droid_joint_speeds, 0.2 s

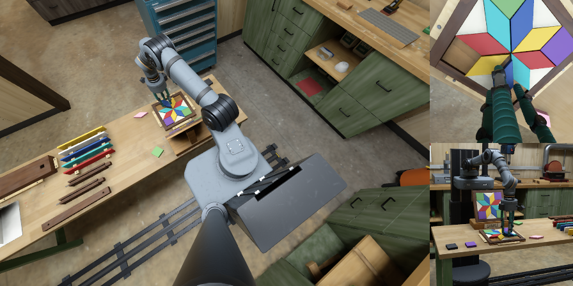R joints 8 -23 67 68 -13 52 98, 666 103 53, 0 1 -100, -99 12 0, 45. Torso joints 811. Base. Camera -12 140 839, 31 -19 -93, -52 -85 0

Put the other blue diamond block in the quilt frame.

[-0.01, 0.02, 0.07, -0.05, 0.01, -0.02, 0.00, 0.70, 0.000, 0.000, 0.000, 0.00]
